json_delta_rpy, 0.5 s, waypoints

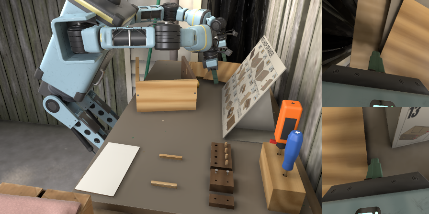R 622 -14 50, 26 -1 -96, -6 -100 0, 0. L 691 336 50, 26 -2 -97, -6 -100 0, 0. Base. Camera 511 -1274 551, -11 88 -46, 99 12 0

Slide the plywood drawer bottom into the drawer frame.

{"right": {"position": {"x": 46.5, "y": -2.5, "z": 0.0}, "rotation": {"roll": 0.0, "pitch": -0.1, "yaw": 0.0}}, "left": {"position": {"x": 0.1, "y": -0.1, "z": -0.4}}, "base": {"forward": 0.0, "left": -0.2, "turn_left": 0.0}}
